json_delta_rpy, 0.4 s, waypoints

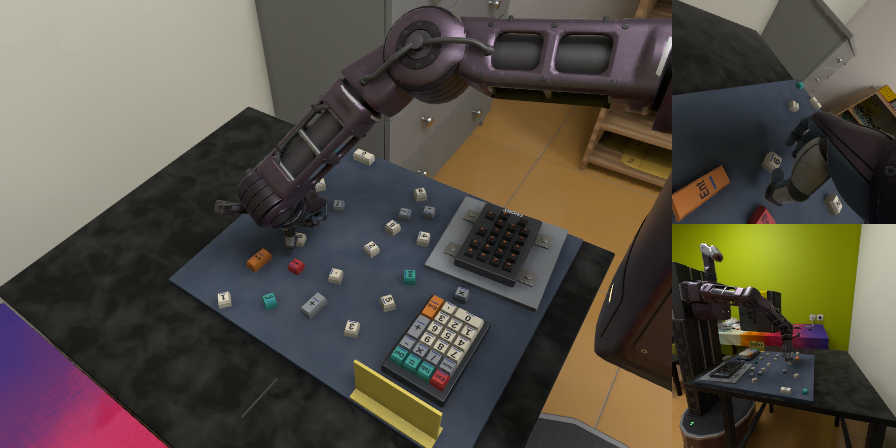R 563 -71 34, 0 0 -100, 29 -96 0, 21, tips 13 16 91, 14 63 92, 5 37 63, -8 33 56, -18 33 50. Base. Camera 152 353 665, 43 -54 -72, -82 -56 -6

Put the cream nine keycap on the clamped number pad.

{"arm": {"position": {"x": -1.2, "y": 1.6, "z": -27.8}, "rotation": {"roll": 0.0, "pitch": 0.1, "yaw": -0.5}, "thumb": {"thumb_x": 0.0, "thumb_y": -0.2, "thumb_z": 0.1}, "index": {"index_x": -0.4, "index_y": 0.5, "index_z": 0.5}, "middle": {"middle_x": 0.0, "middle_y": 0.0, "middle_z": 0.1}, "ring": {"ring_x": 0.0, "ring_y": 0.1, "ring_z": 0.2}, "little": {"little_x": 0.2, "little_y": 0.0, "little_z": 0.1}}}
